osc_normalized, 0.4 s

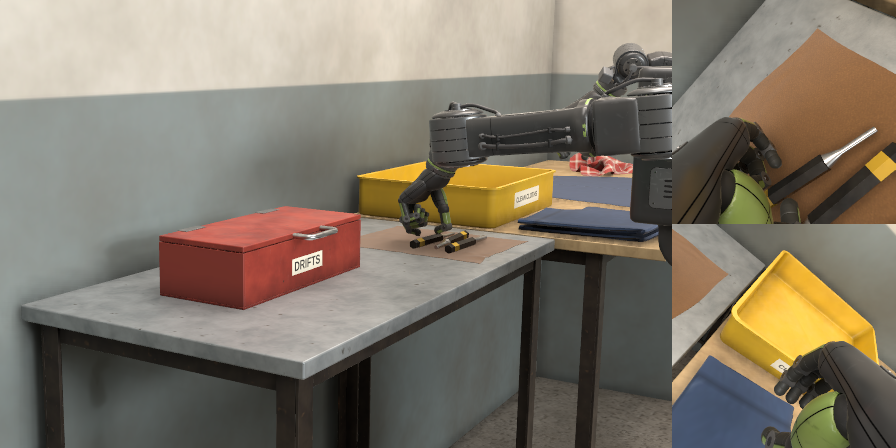R 375 -407 165, 0 0 -100, 100 0 0, 32, tips 15 23 124, 21 70 126, 4 70 125, -12 71 122, -27 73 109. L 547 -69 16, -20 5 -98, -98 7 20, 19, tips 17 -24 107, 17 -71 108, 7 -43 74, -10 -40 65, -22 -40 57. Base. Camera -322 1653 383, 52 -83 -18, -85 -53 1

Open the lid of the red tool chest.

[-0.002, 0.000, 0.001, 0.000, 0.000, 0.000, 0.33, 0.000, 0.000, 0.000, 0.000, 0.000, 0.000, 0.000, 0.000, 0.000, 0.000, 0.000, 0.000, 0.000, 0.000, 0.000, -0.003, 0.001, 0.165, -0.013, -0.115, -0.015, 0.62, 0.000, 0.000, 0.000, 0.003, 0.013, 0.001, 0.000, 0.000, 0.000, 0.000, 0.000, 0.000, 0.000, 0.001, 0.006, 0.000, 0.000, 0.000]
